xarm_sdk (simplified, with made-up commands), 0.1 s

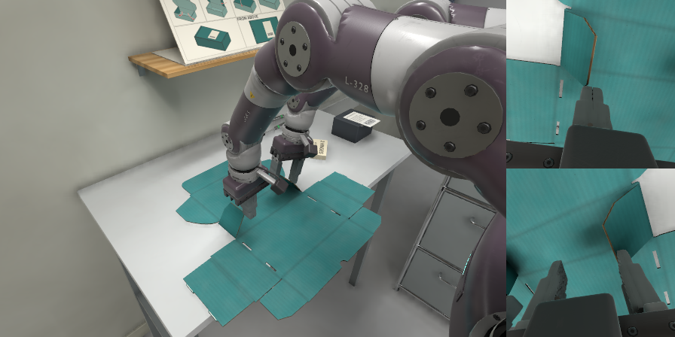R 581 -67 979, 4 21 -98, -22 -95 -21, 59. L 551 85 977, 4 -9 -99, -1 -100 9, 0. Base. Camera 160 417 1466, 61 -54 -58, -67 -74 -2
right.set_servo_cartesian([580.9, -67.1, 978.7, -167.8, 0.5, -12.9])
right.set_gripper_position(531)
left.set_servo_cartesian([550.7, 84.8, 977.4, 174.7, -2.4, -0.2])
left.set_gripper_position(0)
base.move(0.0, 0.0, 0.0)

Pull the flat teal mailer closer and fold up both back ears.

right.set_servo_cartesian([570.6, -55.8, 969.6, -167.4, 5.5, -26.4])
right.set_gripper_position(563)
left.set_servo_cartesian([506.7, 88.2, 969.6, 178.8, -0.6, -0.3])
left.set_gripper_position(1)
base.move(0.2, 0.1, 0.0)
